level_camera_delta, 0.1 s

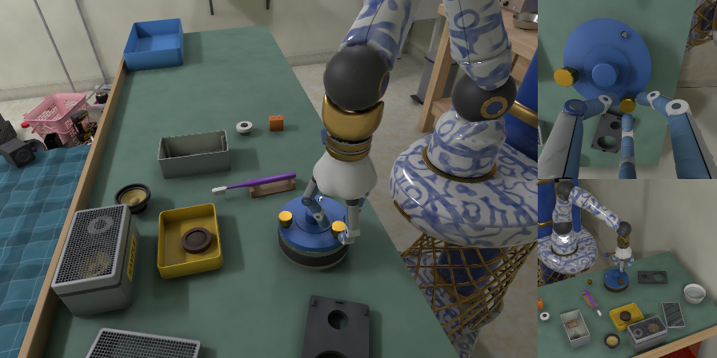R 96 437 391, 1 100 -1, 93 -1 -36, 31, tips 0 -23 147, 21 12 147, -20 12 146. Base. Camera 1413, -3 65 76, 100 4 0

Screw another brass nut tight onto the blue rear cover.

R500502501500443500500t500500500i499500500m500499499 B500500500
